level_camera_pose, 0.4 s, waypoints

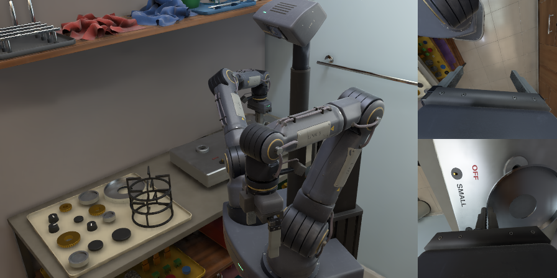R 189 833 1841, 0 100 0, -61 0 79, 4. L 84 612 772, 0 100 0, 30 0 -95, 110. Base. Camera 1781, -2 44 90, 100 5 0
R547708710500600500439500579004 L521653443500600500530500405110 B500500500

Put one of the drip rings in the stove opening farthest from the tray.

R563710718500600500446500584000
